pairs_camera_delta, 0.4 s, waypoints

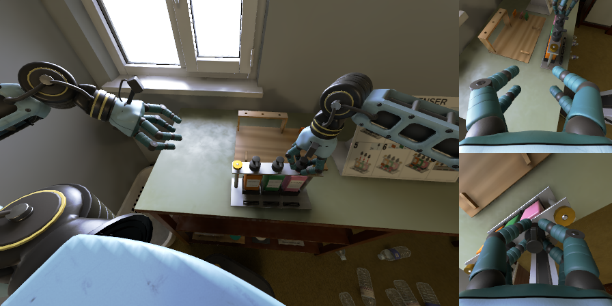R 213 34 460, -1 63 77, 80 46 -37, 9, tips 19 -13 131, 19 12 131, -19 14 131, -19 -15 131. L -148 -54 411, 75 28 60, 22 75 -63, 49, tips 18 33 131, 19 -32 131, -19 -33 131, -19 33 131. Base. Camera 533, 0 -64 -77

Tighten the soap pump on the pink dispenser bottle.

R: position x=-1 y=+0 z=+0 rotation rx=-0.2 ry=+18.5 rz=+22.3 grip=-9 thumb thumb_x=-1 thumb_y=+9 thumb_z=-4 index index_x=+0 index_y=-15 index_z=-8 middle middle_x=+0 middle_y=-18 middle_z=-7 ring ring_x=+0 ring_y=+17 ring_z=-7 | L: position x=+0 y=+0 z=+0 grip=+1 thumb thumb_x=+0 thumb_y=+0 thumb_z=-1 index index_x=+0 index_y=-1 index_z=-1 middle middle_x=+0 middle_y=-1 middle_z=+0 ring ring_x=+0 ring_y=+0 ring_z=+0 | base forward=+0 left=+0 turn_left=+0.0
